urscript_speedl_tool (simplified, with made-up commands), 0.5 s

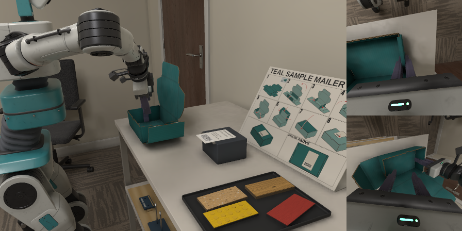R -119 319 1072, 5 81 59, -7 -58 81, 55. L -152 442 1258, 1 100 0, -36 0 93, 9. Base. Camera 462, -2 33 95, 100 5 0

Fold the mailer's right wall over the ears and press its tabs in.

right: speedl(in_tool([-0.089, -0.121, -0.106, 0.60, 0.19, -0.31]), a=5)
right: rq_move(131)
left: speedl(in_tool([0.000, 0.000, 0.000, 0.00, 0.00, 0.00]), a=5)
left: rq_move(241)
set_base([0.000, 0.000, 0.000])
